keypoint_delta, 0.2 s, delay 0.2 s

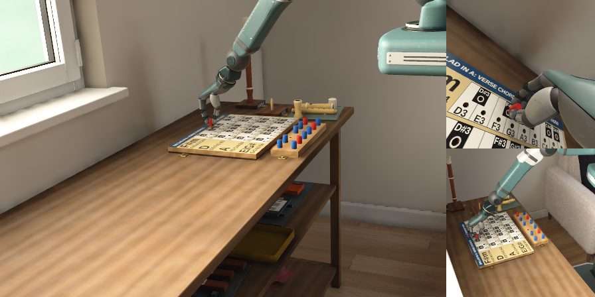R -72 483 1799, 0 100 0, -79 0 61, 7, tips 16 35 124, 24 57 126, 7 58 125. Base. Camera 1318, -2 31 95, 100 7 0

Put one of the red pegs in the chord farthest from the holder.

R500512499495499505506499496t501512496i498493498m500493497 B500500500
